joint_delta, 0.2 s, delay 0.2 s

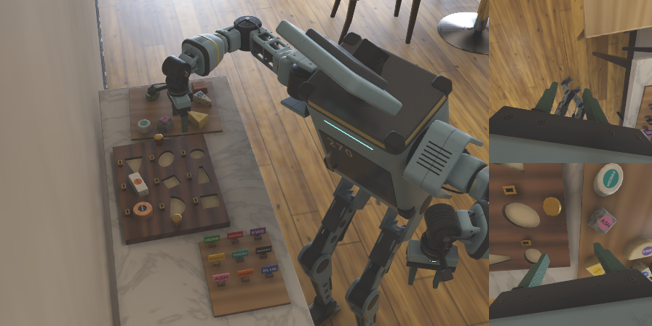R joints 119 109 -95 113 -92 89 26, 289 -585 91, 0 -1 -100, -37 -93 1, 85. L joints -28 92 68 132 102 -101 -98, 328 391 182, 0 0 -100, 59 -80 0, 48. Torso joints 428. Base. Camera 1306 750 1441, -52 -52 -68, -72 70 1

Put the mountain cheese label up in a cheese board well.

R484650509526496493080500 L500501500499500500500500 B500500500
